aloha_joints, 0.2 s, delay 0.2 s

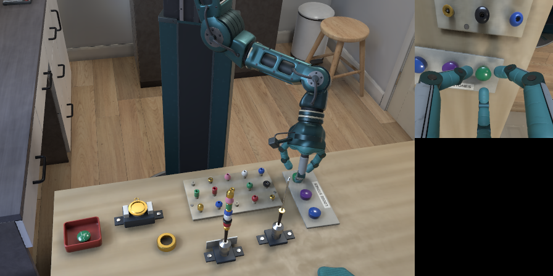R joints -71 13 72 -39 -74 -102, 268 350 41, 0 0 -100, -100 -1 0, 39, tips 0 -29 152, 24 14 152, -24 14 152. Torso joints 820. Base. Camera 1094 245 835, -74 -13 -66, -19 98 3
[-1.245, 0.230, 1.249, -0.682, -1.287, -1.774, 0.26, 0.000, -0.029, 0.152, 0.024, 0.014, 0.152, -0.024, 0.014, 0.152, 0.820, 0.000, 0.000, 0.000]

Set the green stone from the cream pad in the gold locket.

[-1.246, 0.252, 1.142, -0.701, -1.221, -1.714, 0.25, 0.000, -0.027, 0.152, 0.021, 0.012, 0.152, -0.022, 0.012, 0.152, 0.820, 0.000, 0.000, 0.000]
